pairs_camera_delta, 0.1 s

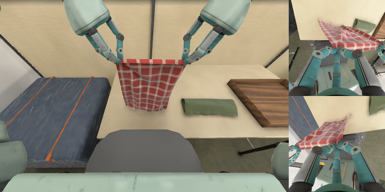R 137 -118 300, -38 60 71, 62 73 -28, 2, tips 0 -8 147, 8 5 147, -8 5 147. L -86 -118 301, 38 58 72, 70 -69 19, 1, tips 0 9 146, 7 -5 147, -7 -4 147. Base. Head 0 50. Camera 528, 0 -64 -77

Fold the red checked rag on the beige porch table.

R: position x=-15 y=-8 z=-45 rotation rx=-0.2 ry=-0.2 rz=-0.1 grip=-2 thumb thumb_x=+0 thumb_y=+13 thumb_z=-7 index index_x=-16 index_y=-9 index_z=-10 middle middle_x=+16 middle_y=-10 middle_z=-10 | L: position x=-15 y=-8 z=-45 rotation rx=-0.3 ry=+0.0 rz=+0.2 grip=+3 thumb thumb_x=+0 thumb_y=-14 thumb_z=-8 index index_x=-18 index_y=+12 index_z=-13 middle middle_x=+18 middle_y=+11 middle_z=-13 | base forward=+0 left=+0 turn_left=+0.0
